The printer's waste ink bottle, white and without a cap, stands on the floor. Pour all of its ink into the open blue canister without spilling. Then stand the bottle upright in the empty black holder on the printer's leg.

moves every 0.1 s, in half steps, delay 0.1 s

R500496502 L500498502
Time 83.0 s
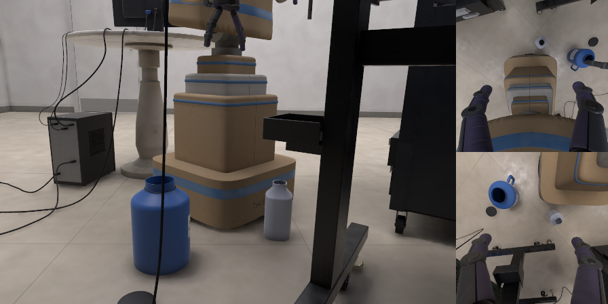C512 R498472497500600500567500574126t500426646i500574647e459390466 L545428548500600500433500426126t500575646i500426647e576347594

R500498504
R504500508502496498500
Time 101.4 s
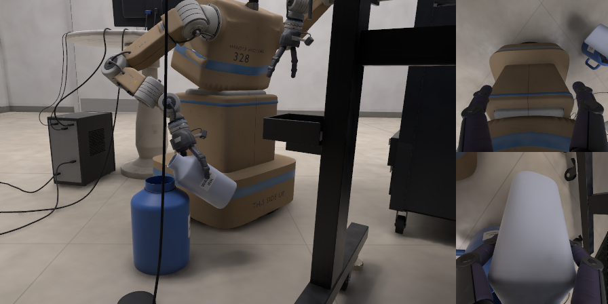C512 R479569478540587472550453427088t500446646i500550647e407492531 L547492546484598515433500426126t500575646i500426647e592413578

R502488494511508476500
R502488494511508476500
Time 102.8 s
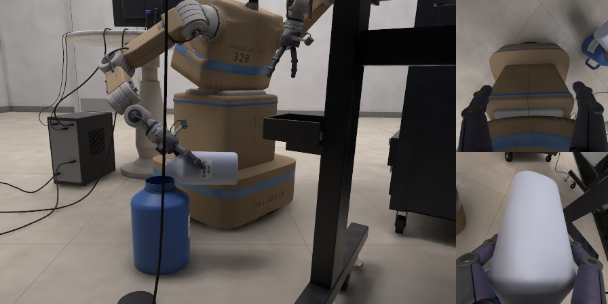C512 R481561475579559483514456411088t500446646i500550647e405489530 L547492546484597515433500426126t500575646i500426647e592413578

R498492500502502494500
R500492500502502494500
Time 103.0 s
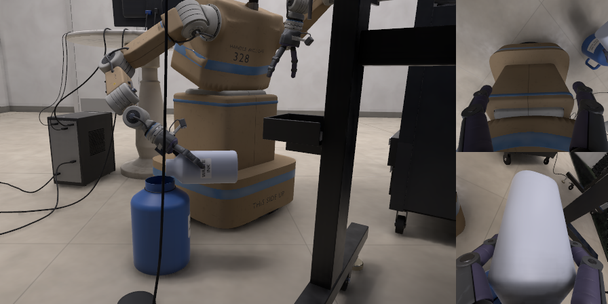C512 R480560475580558483512456411088t500446646i500550647e406489530 L547492546484597515433500426126t500575646i500426647e592413578

R500492500500502494500
R498492500500500494500
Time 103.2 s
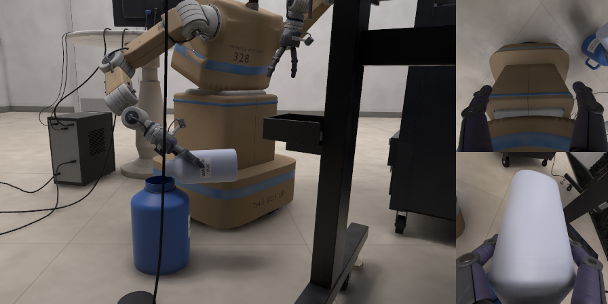C512 R480560475581556482511456411088t500446646i500550647e406489531 L547492546484597515433500426126t500575646i500426647e592413578

R498492500502500494500
R498492500502502494500
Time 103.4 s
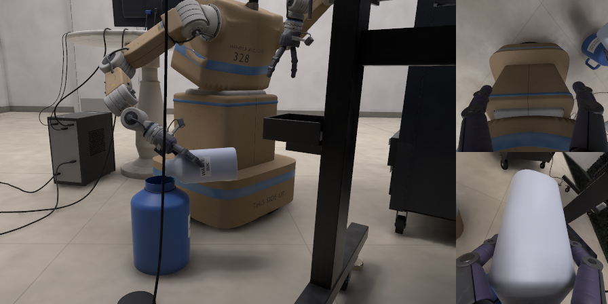C512 R480559475582554482510456411088t500446646i500550647e406489531 L547492546484598515433500426126t500575646i500426647e592413578

R498492498500502494500
R498492498500502494500
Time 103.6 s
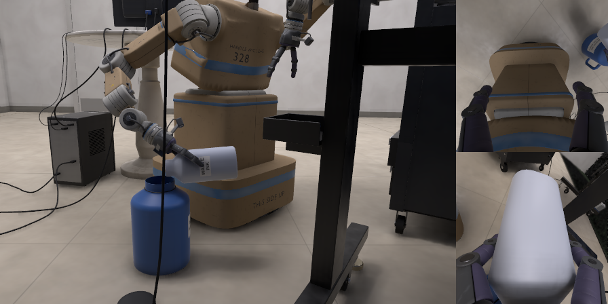C512 R480559475583552482508457410088t500446646i500550647e406489531 L547492546484597515433500426126t500575646i500426647e592413578

R498492498502502494500
R498492500502502494500
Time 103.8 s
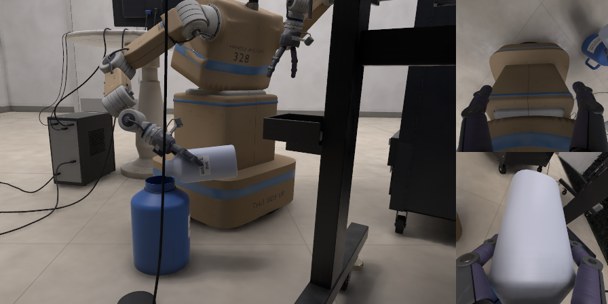C512 R480558474584551482507456410088t500446646i500550647e406490531 L547492546484598515433500426126t500575646i500426647e592413578

R498492500502502494500
R498492500500502494500
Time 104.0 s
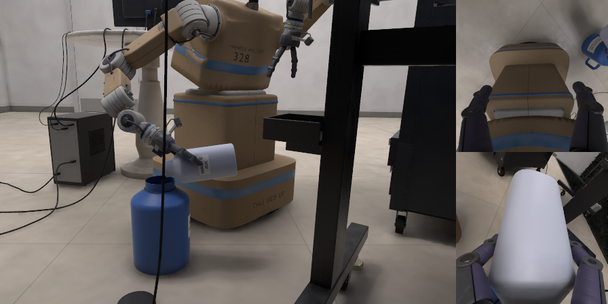C512 R480558474585549481505457410088t500446646i500550647e406490531 L547492546484597515433500426126t500575646i500426647e592413578

R498492498500502494500
R498492498502502494500
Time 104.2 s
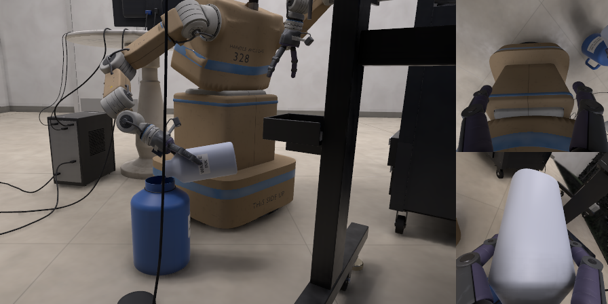C512 R480557474586547481503457410088t500446646i500550647e406490531 L547492546484597515433500426126t500575646i500426647e592413578

R498492498502502494500
R498492498500502494500
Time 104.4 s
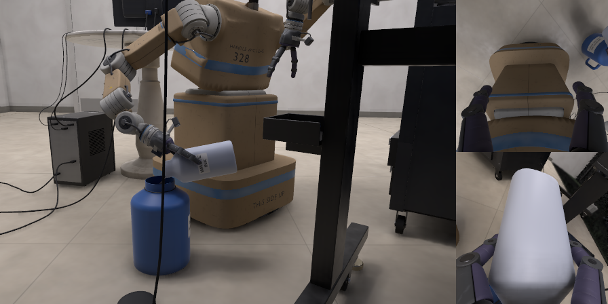C512 R479557474587545480501458409088t500446646i500550646e406490531 L547492546484597515433500426126t500575646i500426647e592413578

R498492498500504494500
R496492498502504492500
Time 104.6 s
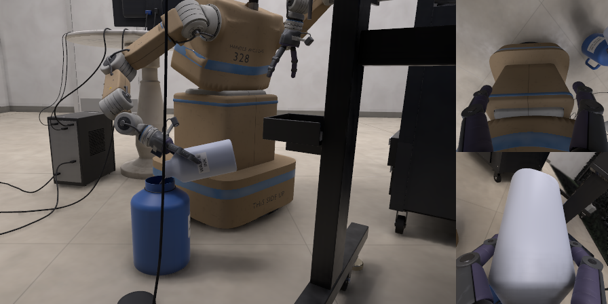C512 R479556473588543480500458409088t500446646i500550646e407490531 L547492546484597515433500426126t500575646i500426647e592413578

R496490498502504490500
R496488496502506490500
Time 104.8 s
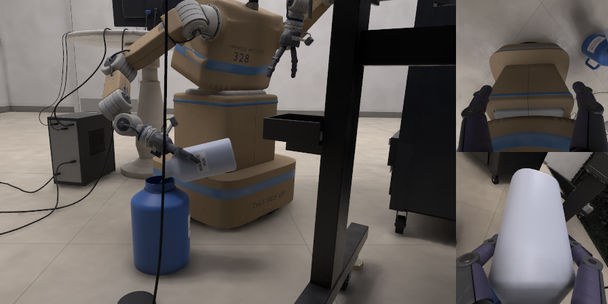C512 R479556473589541479497458409088t500446646i500550646e407491532 L547492546484598515433500426126t500575646i500426647e592413578

R494488494502508488500
R492486494501508484500
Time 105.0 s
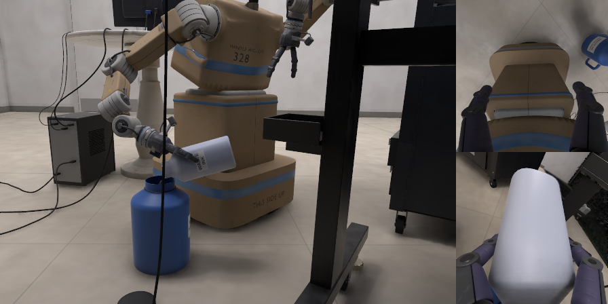C512 R479555473590538477494459409088t500446646i500550646e407491532 L547492546484597515433500426126t500575646i500426647e592413578

R490484492501510482500
R490484490501512480500
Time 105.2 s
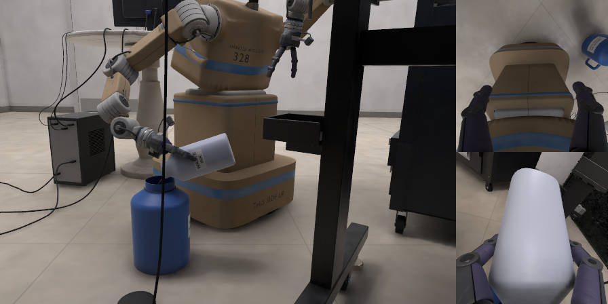C512 R478554472591533475489460409088t500446646i500550646e408492533 L547492546484597515433500426126t500575646i500426647e592413578

R488484492501512480500
R486484493501514478500
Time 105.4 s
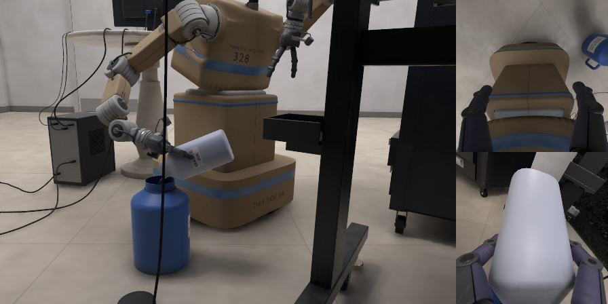C512 R477552470592526471482462409088t500446646i500550646e409494534 L547492546484598515433500426126t500575646i500426647e592413578

R486484491501514478500
R486486491501514478500
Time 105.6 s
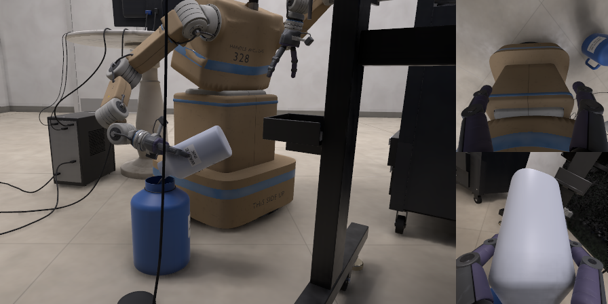C512 R475551470592519466475464410088t500446646i500550646e410495535 L547492546484598515433500426126t500575646i500426647e592413578

R484486493501516476500
R484486493499518476500
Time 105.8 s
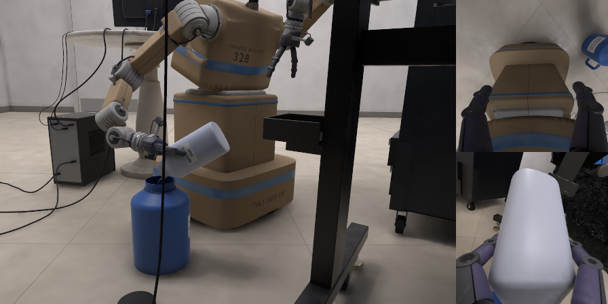C512 R473549468592512462467467411088t500446646i500550646e412497536 L547492546484597515433500426126t500575646i500426647e592413578

R482486493499518476500
R482486493497518476500
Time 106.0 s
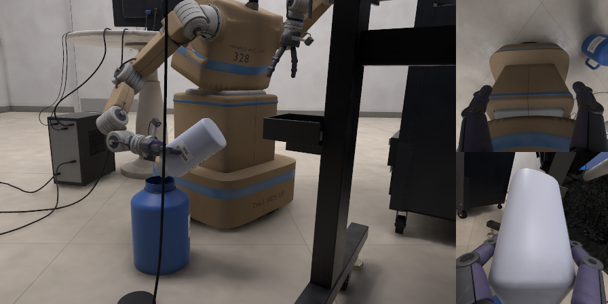C512 R472548467590503456458471414088t500446646i500550646e414499538 L547492546484597515433500426126t500575646i500426647e592413578

R482486497497516480500
R486486499497510486500
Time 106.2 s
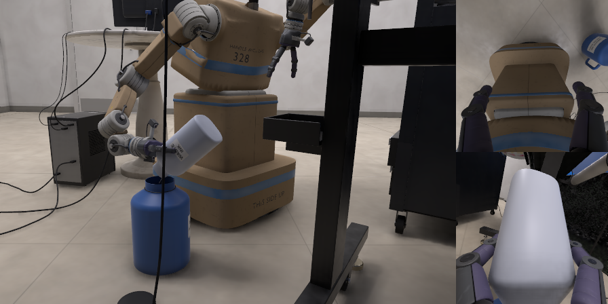C512 R469546466586495450451474417088t500446646i500550646e416501539 L547492546484598515433500426126t500575646i500426647e592413578

R494490500500506492500
R498494500
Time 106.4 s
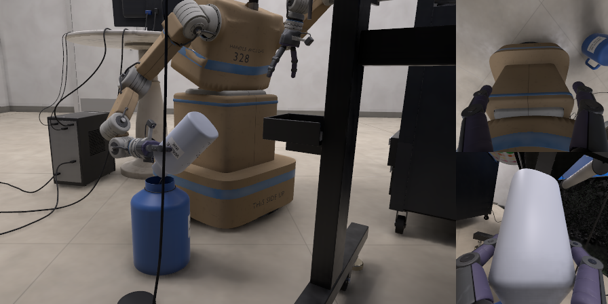C512 R468545466584490446446476419088t500446646i500550646e417502540 L547492546484597515433500426126t500575646i500426647e592413578

hold
hold
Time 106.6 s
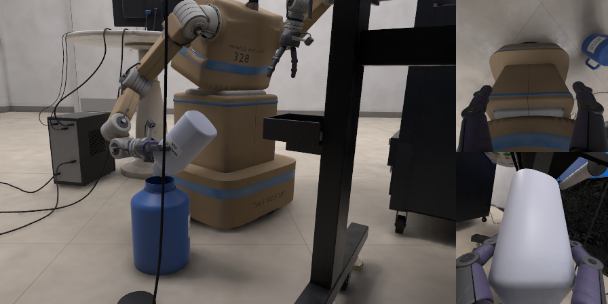C512 R468545466583489445444477420088t500446646i500550646e418502541 L547492546484597515433500426126t500575646i500426647e592413578

hold
hold
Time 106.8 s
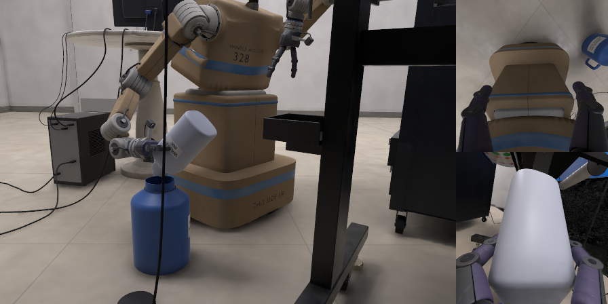C512 R467545466583489445444477420088t500446646i500550646e418502541 L547492546484597515433500426126t500575646i500426647e592413578

hold
hold
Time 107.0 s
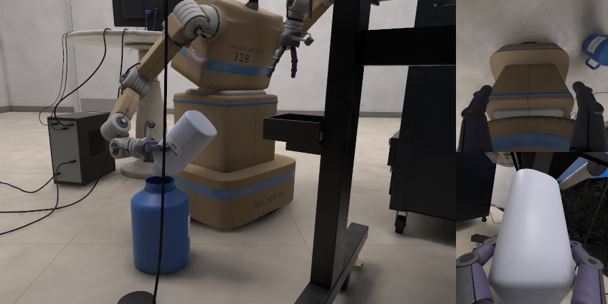C512 R467545466583489445444477420088t500446646i500550646e418502541 L547492546484598515433500426126t500575646i500426647e592413578

hold
hold
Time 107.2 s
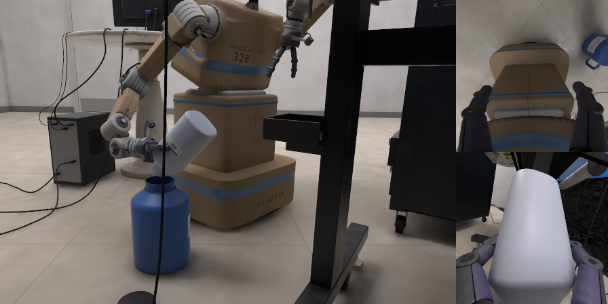C512 R467545466583489445444477420088t500446646i500550646e418502541 L547492546484597515433500426126t500575646i500426647e592413578

hold
R502496502498498502500
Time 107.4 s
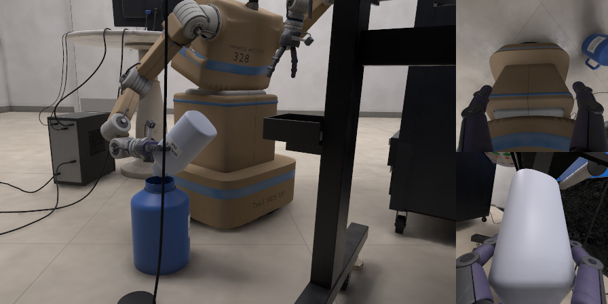C512 R467545466583489445444477420088t500446646i500550646e418502541 L547492546484597515433500426126t500575646i500426647e592413578

R504494502498496504500
R508492504500492510500
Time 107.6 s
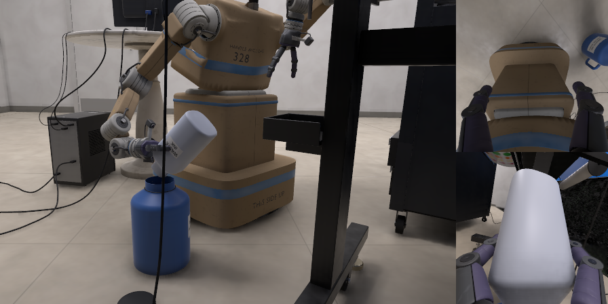C512 R468545466583489446445477420088t500446646i500550646e417502540 L547492546484598515433500426126t500575646i500426647e592413578

R514492505499488518500
R518490507497482524500
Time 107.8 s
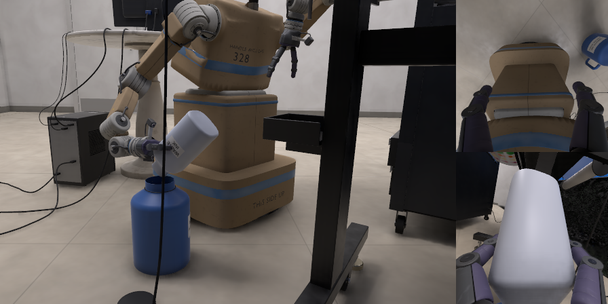C512 R468545466585492448448475418088t500446646i500550646e416501540 L547492546484597515433500426126t500575646i500426647e592413578

R520490511497478528500
R521494517499478530500
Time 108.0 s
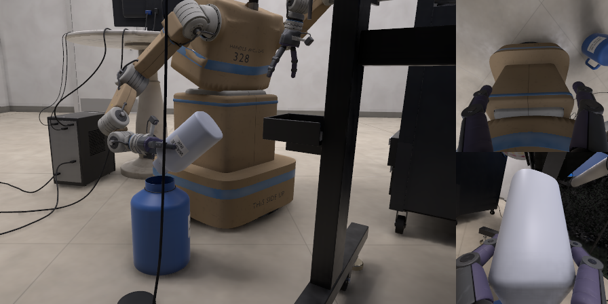C512 R471544467589499454456470416088t500446646i500550646e414499540 L547492546484597515433500426126t500575646i500426647e592413578

R521494519497478530500
R521496521495478530500
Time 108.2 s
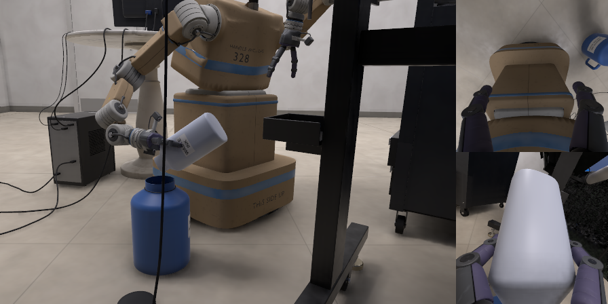C512 R473544469592510461466465413088t500446646i500550646e411495539 L547492546484597515433500426126t500575646i500426647e592413578

R519498523495478530500
R517498521493478530500
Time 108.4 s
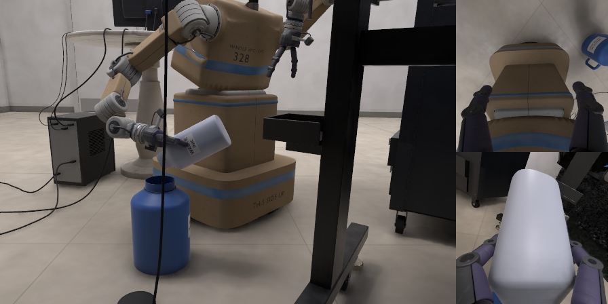C512 R475544471593519468478460411088t500446646i500550646e408492538 L547492546484597515433500426126t500575646i500426647e592413578

R515498515491478530500
R510494508487480529500
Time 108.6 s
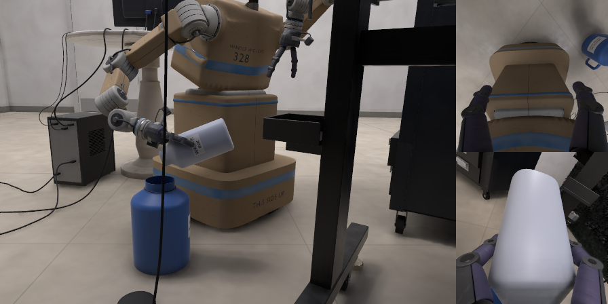C512 R477545473592529475490457410088t500446646i500550646e406489537 L547492546484597515433500426126t500575646i500426647e592413578

R506492502483480529500
R504488492481480527500
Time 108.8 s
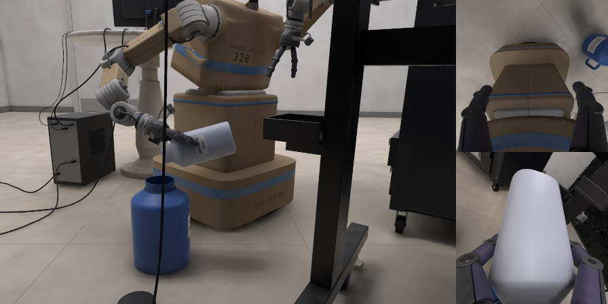C512 R478545474590538481502452412088t500446646i500550646e404486534 L547492546484597515433500426126t500575646i500426647e592413578

R503484480479482525500
R501482474477484525500
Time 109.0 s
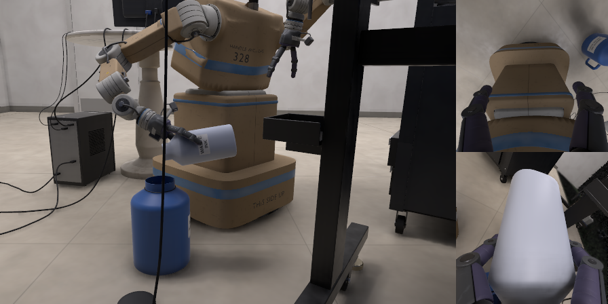C512 R479544474587547484513447416088t500446646i500550646e402483531 L547492546484598515433500426126t500575646i500426647e592413578

R501478470475484523500
R501476470475484521500
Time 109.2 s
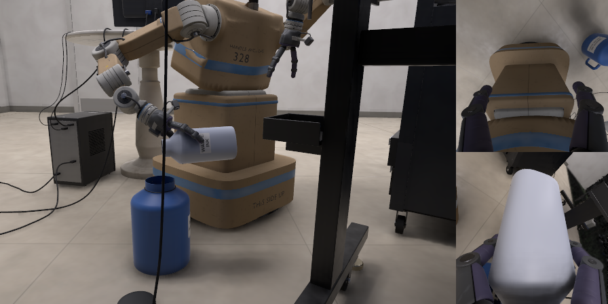C512 R479543471583553486524442422088t500446646i500550646e401480527 L547492546484598515433500426126t500575646i500426647e592413578

R503476470475484521500
R503474468473482521500
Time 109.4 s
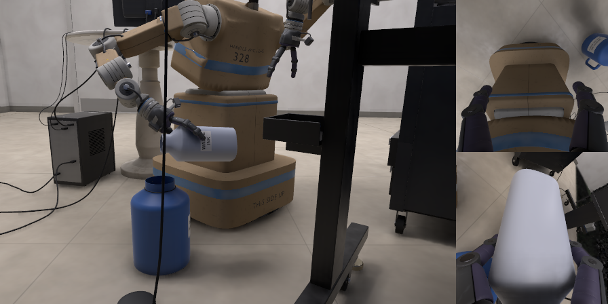C512 R479541467580559486533437429088t500446646i500550646e400478524 L547492546484598515433500426126t500575646i500426647e592413578

R503474470473482521500
R505474474475480521500
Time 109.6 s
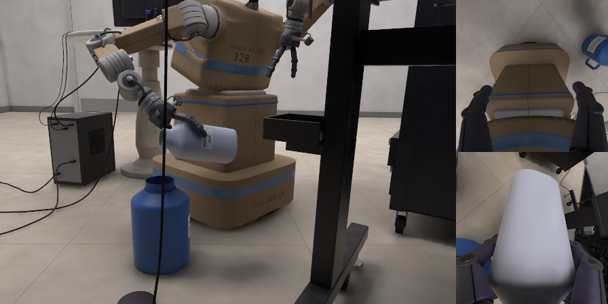C512 R479539464576564485543434438088t500446646i500550646e400475520 L547492546484598515433500426126t500575646i500426647e592413578

R505476476475480519500
R505476476475480519500
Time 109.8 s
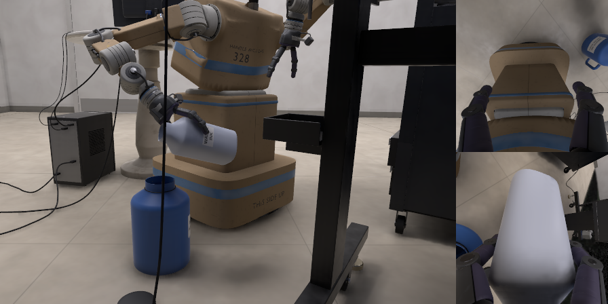C512 R479537461572568484553432448088t500446646i500550646e399473516 L547492546484598515433500426126t500575646i500426647e592413578

R507474476475480519500
R507474476475480519500
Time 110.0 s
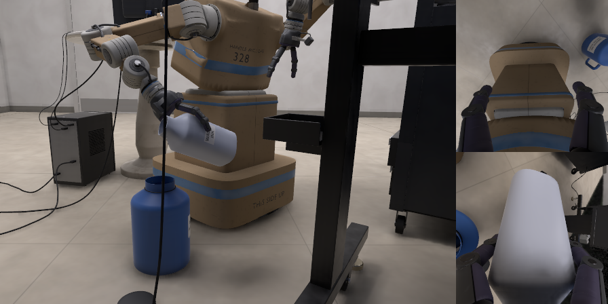C512 R480535458568571483561432459088t500446646i500550646e400470512 L547492546484598515433500426126t500575646i500426647e592413578

R507472476475480519500
R509470476475478519500
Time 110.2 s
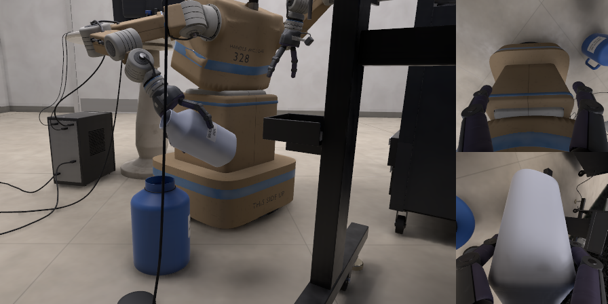C512 R480532455564575481569434470088t500446646i500550646e400468509 L547492546484598515433500426126t500575646i500426647e592413578

R509470478475478517500
R511468478475478517500
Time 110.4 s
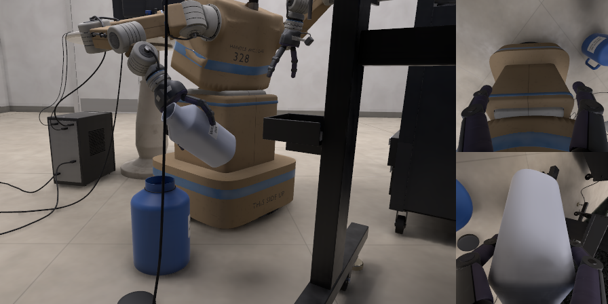C512 R481530452560577479575437482088t500446646i500550646e401466505 L547492546484598515433500426126t500575646i500426647e592413578

R511468478475478517500
R513466477475476517500
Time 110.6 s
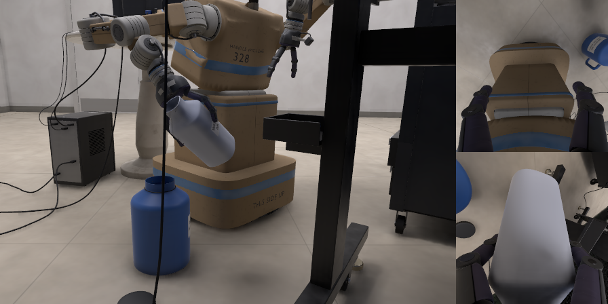C512 R482527450557579476580440494088t500446646i500550646e402464502 L547492546484598515433500426126t500575646i500426647e592413578

R515466477475476515500
R515466477475478515500
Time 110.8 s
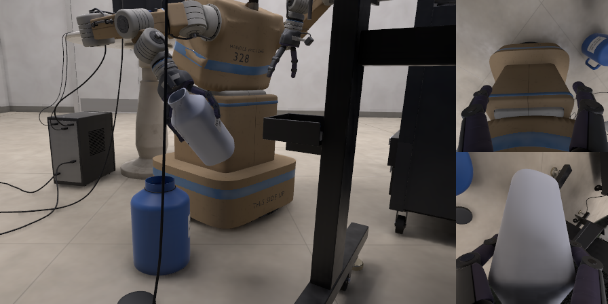C512 R484524447554580474584446507088t500446646i500550646e403463498 L547492546484598515433500426126t500575646i500426647e592413578

R517462479475476515500
R519460479475476515500
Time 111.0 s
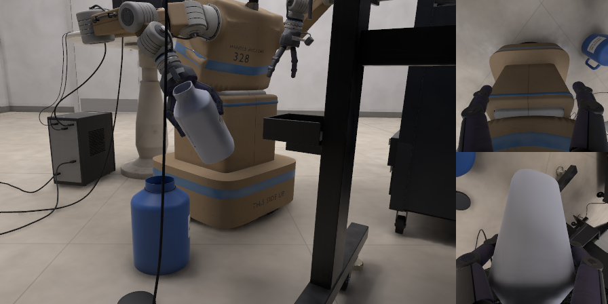C512 R485520444552581471586452519088t500446646i500550646e404461495 L547492546484598515433500426126t500575646i500426647e592413578

R519460479475476515500
R519460481475476515500
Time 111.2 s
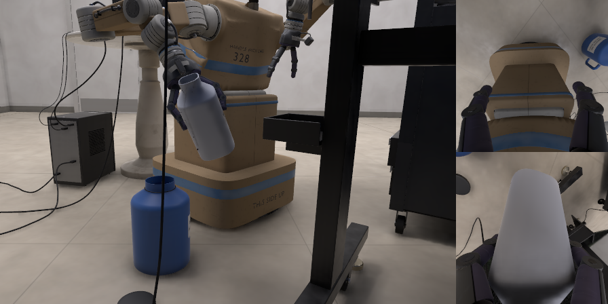C512 R487516442550581468586459531088t500446646i500550646e406460492 L547492546484598515433500426126t500575646i500426647e592413578

R521460481474476513500
R525456481474476513500
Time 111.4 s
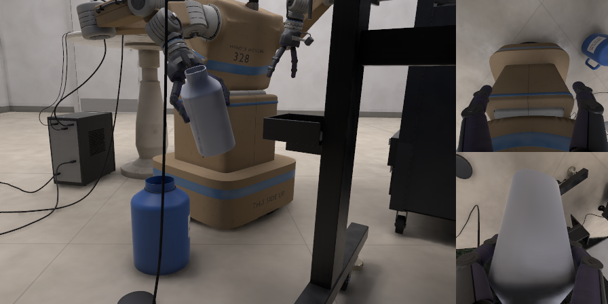C512 R489513439548580465584468543088t500446646i500550646e408458489 L547492546484598515433500426126t500575646i500426647e592413578

R527454481474476513500
R529450483474474513500
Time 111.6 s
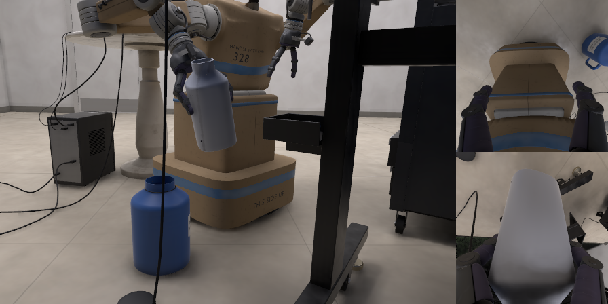C512 R492508437548579462582476553088t500446646i500550646e410457486 L547492546484598515433500426126t500575646i500426647e592413578

R535444485474474511500
R547434484474474505500
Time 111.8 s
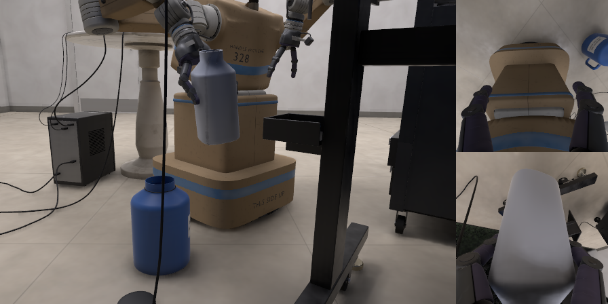C512 R495504435548578459577485562088t500446646i500550646e412455482 L547492546484598515433500426126t500575646i500426647e592413578

R557426486476476499500
R569426485480478493500
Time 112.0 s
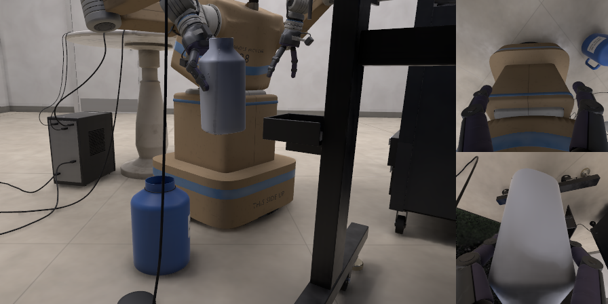C512 R500497433550575457571494570088t500446646i500550646e415453479 L547492546484598515433500426126t500575646i500426647e592413578

R581438485484482489500
R593462482485484487500
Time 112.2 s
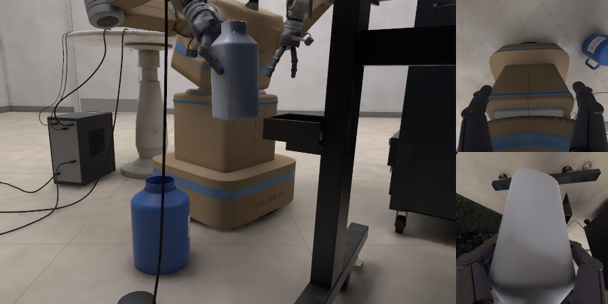C512 R507489431555571455564498576088t500446646i500550646e419450476 L547492546484598515433500426126t500575646i500426647e592413578

R601482482487486486500
R593494484489490486500
